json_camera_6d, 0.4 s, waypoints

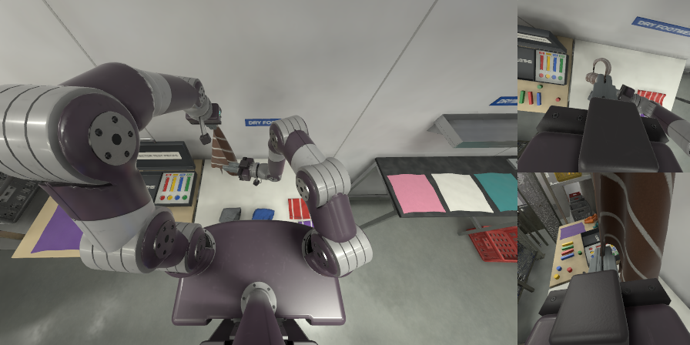R -147 -26 784, -96 -12 26, 24 -85 48, 6. L -166 -172 622, 0 6 100, 100 0 0, 2. Base. Head 0 60. Camera 1850, 0 -50 -87
{"right": {"position": [-0.147, -0.026, 0.784], "rotation": [-0.166, -0.520, -0.838, 0.238, -0.846, 0.478], "gripper": 0.006}, "left": {"position": [-0.166, -0.172, 0.622], "rotation": [0.002, -0.998, 0.056, 1.000, 0.002, 0.003], "gripper": 0.002}, "base": [0.000, 0.000, 0.000], "head": [-0.001, 1.048]}

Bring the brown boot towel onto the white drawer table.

{"right": {"position": [-0.127, -0.026, 0.784], "rotation": [-0.199, -0.511, -0.836, 0.326, -0.839, 0.435], "gripper": 0.006}, "left": {"position": [-0.164, -0.170, 0.625], "rotation": [-0.100, -0.993, 0.058, 0.995, -0.099, 0.010], "gripper": 0.000}, "base": [0.000, 0.000, 0.000], "head": [0.003, 1.048]}
